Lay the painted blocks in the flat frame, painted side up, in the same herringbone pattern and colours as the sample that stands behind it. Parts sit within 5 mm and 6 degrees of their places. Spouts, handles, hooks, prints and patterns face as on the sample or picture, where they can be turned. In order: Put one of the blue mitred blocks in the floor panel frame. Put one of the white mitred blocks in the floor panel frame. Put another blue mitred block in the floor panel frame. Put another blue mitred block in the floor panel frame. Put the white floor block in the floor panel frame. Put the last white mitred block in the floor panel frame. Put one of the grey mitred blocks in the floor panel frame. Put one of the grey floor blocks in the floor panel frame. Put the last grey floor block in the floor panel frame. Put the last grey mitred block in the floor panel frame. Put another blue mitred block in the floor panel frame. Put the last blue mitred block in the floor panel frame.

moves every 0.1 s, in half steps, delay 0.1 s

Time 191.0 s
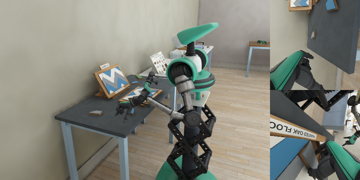C520 R513683700432573495529521406028t515517624i515575625m507545563r490543556l478542551e618644721 L470664563445577466553500415072t515512623i515395624m506457574r490460566l478461560e582655535

hold
Rt503520496i502481496
hold
hold
hold
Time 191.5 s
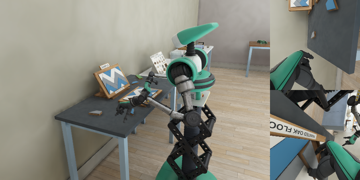C520 R513683700432573495529520406028t516517624i516575625m507545563r490543556l478542551e618644721 L470664563445577466553500415072t515512623i515395624m506457574r490460566l478461560e582655535

hold
hold
Rt500520496
hold
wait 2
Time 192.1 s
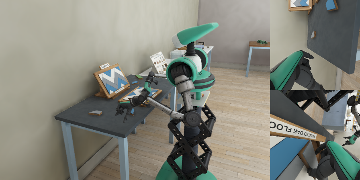C520 R513683700432573495529520406028t516517624i516575625m507545563r490543556l478542551e618644721 L470664563445577466553500415072t515512623i515395624m506457574r490460566l478461560e582655535

R502500501
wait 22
R500500500t500518497i501482497
R500502500t500508499i500492499
Rt500499500i501500500
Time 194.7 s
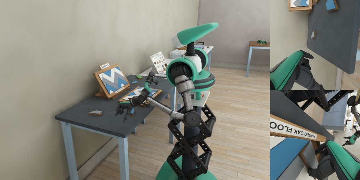C520 R513683700432573495529520406028t515517624i515576626m507545563r490543556l478542551e618644721 L470664563445577466553500415072t515512623i515395624m506457574r490460566l478461560e582655535

R500500500i501501500
R499498506t500498500i500501500
R497498510t500498500i500502500
R497500510t500496500i500505500m500500502r500499501l500499501
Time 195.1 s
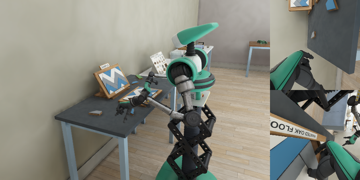C520 R513683701432573495529520406032t515514624i515578626m507545563r490543556l478542551e617644721 L470664563445577466553500415072t515512623i515395624m506457574r490460566l478461560e582655535

R498500508t500495500i500506500m500499506r500500503
R499496506i500505500m500498507r500499505l501498505
R499492502m500499507r500497505l501499504 L499500502t500497501i500508502
R500484500i499500500m500500505r500498505 L488502509500504500500t500492502i500514502
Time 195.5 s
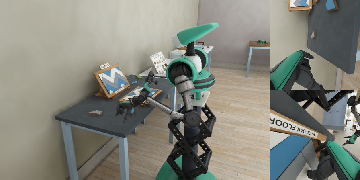C520 R512683703432573495529520406039t515510624i516585626m507543570r490541561l479540555e617644721 L470664563445577466553500415070t515512623i515397624m506457574r490460566l478461560e582655535

R502476501500502500500m500500504r500499504l501499503 L473506524500510500500t500489501i500516501
R507464511498508499500i500499500 L449512545499520502500t500488500i500512500
R517458523498518499500r500500502l500499502 L429516565499526502500t500490500i500504500
R527468541497532498500r500500502l500500502 L415518581499532502500t500490500i500504500e397500504
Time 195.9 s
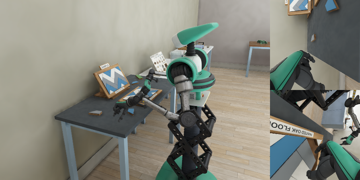C520 R513677704432573498524520405039t515509624i515584626m507543574r490540565l479539558e618643723 L462666570442576472543500410049t515499624i515413625m506457574r490460566l478461560e574655533

R539482557494544499500 L412520590501536503500t500492501i501510500m500500499r500500499l501500499e391496514
R550488565494552499500 L415522597501538503500t500499500i500501500m500499500r499500500e393492522
R555488566493556501500 L419522601501538503500t500501500i500501500r500500501e395488535
R556488564493558501500 L425520604501538503500t500487499i500512499m500500499r500500499l500500499e401484549
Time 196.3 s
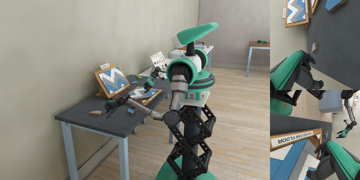C520 R524672719437575521485515402039t515509624i515584626m507543574r490540566l479539559e637637726 L441671594435575490515499401041t515493625i515417626m506456574r490460566l479461559e545653538

R558488563495558502500 L427520608502538501500t500501500i500499500m500501500r501500500l500500501e405482561
R559486561495558502500e581470484 L432516611502536501500t500499500i500499500l500500501e409478575
R559488559495558502500e572488470 L438512614502536504500t500504500i500492500m500500501r500500501e418474584
R562488556494558503500e564502456 L445514609502534504500e426470589
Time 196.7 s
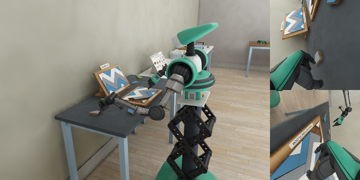C520 R538669734450576543445510417039t515509624i515584626m507543574r490540566l479539559e655631722 L425675618434575508488499401036t515489625i515419626m506457574r491460566l479461560e526648554

R566490554494558503500e558518443 L455520599501530503500
R569490553496558502500 L470516573501522503500
R572488552496560502500 L483510546502514501500
R575488550497560505500 L494506522
